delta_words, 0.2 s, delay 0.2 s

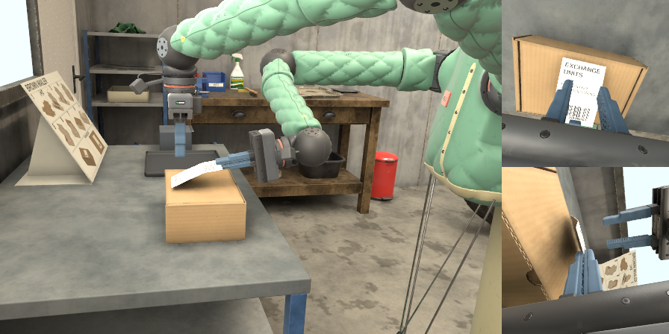R -54 262 922, -97 17 -18, -17 -99 -3, 0. L -142 228 906, 0 100 0, -18 0 98, 34. Base. Camera 1248, 1 28 96, 100 -4 0

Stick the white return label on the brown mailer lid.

R right 7 down 25 away 1 tipaway 0 close 1 L down 50 tipaway 0 B500500500
